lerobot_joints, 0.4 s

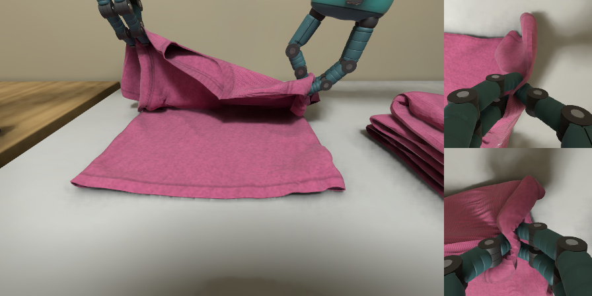R joints 137 63 -122 111 109 -48 172, 492 -144 77, 9 14 -99, -33 -93 -16, 0, tips 0 -12 143, 12 0 145, -12 0 146. L joints 109 64 -74 97 -83 80 58, 551 143 141, 11 -14 -98, 99 0 11, 0, tips 0 5 145, 12 -3 147, -12 -3 147. Torso joints 412. Base. Head 0 34. Camera 188 0 159, 83 0 -56, 0 -100 0
{"right_j1.pos": 136.6, "right_j2.pos": 62.9, "right_j3.pos": -122.2, "right_j4.pos": 110.9, "right_j5.pos": 108.7, "right_j6.pos": -47.8, "right_j7.pos": 171.7, "right_grip.pos": 0, "right_thumb_x.pos": 0.0, "right_thumb_y.pos": -12.0, "right_thumb_z.pos": 142.8, "right_index_x.pos": 11.5, "right_index_y.pos": -0.3, "right_index_z.pos": 144.8, "right_middle_x.pos": -11.5, "right_middle_y.pos": 0.0, "right_middle_z.pos": 145.8, "left_j1.pos": 109.2, "left_j2.pos": 63.6, "left_j3.pos": -74.3, "left_j4.pos": 97.1, "left_j5.pos": -82.8, "left_j6.pos": 80.2, "left_j7.pos": 58.0, "left_grip.pos": 0, "left_thumb_x.pos": 0.0, "left_thumb_y.pos": 5.2, "left_thumb_z.pos": 145.4, "left_index_x.pos": 11.5, "left_index_y.pos": -3.2, "left_index_z.pos": 146.8, "left_middle_x.pos": -11.5, "left_middle_y.pos": -3.0, "left_middle_z.pos": 147.2, "t1.pos": 412.1, "forward.pos": 0.0, "left.pos": 0.0, "turn_left.pos": 0.0, "pan.pos": 0.0, "tilt.pos": 34.4}

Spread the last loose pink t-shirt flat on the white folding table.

{"right_j1.pos": 134.7, "right_j2.pos": 61.1, "right_j3.pos": -120.4, "right_j4.pos": 104.2, "right_j5.pos": 112.7, "right_j6.pos": -50.5, "right_j7.pos": 169.7, "right_grip.pos": 0, "right_thumb_x.pos": 0.0, "right_thumb_y.pos": 11.6, "right_thumb_z.pos": 129.5, "right_index_x.pos": 11.5, "right_index_y.pos": -19.1, "right_index_z.pos": 132.8, "right_middle_x.pos": -11.5, "right_middle_y.pos": -20.9, "right_middle_z.pos": 133.0, "left_j1.pos": 109.1, "left_j2.pos": 58.9, "left_j3.pos": -74.5, "left_j4.pos": 86.8, "left_j5.pos": -82.2, "left_j6.pos": 81.3, "left_j7.pos": 52.5, "left_grip.pos": 0, "left_thumb_x.pos": 0.0, "left_thumb_y.pos": -24.7, "left_thumb_z.pos": 125.1, "left_index_x.pos": 11.5, "left_index_y.pos": 21.8, "left_index_z.pos": 132.4, "left_middle_x.pos": -11.5, "left_middle_y.pos": 21.9, "left_middle_z.pos": 132.4, "t1.pos": 412.1, "forward.pos": 0.0, "left.pos": 0.0, "turn_left.pos": 0.0, "pan.pos": 0.0, "tilt.pos": 34.3}
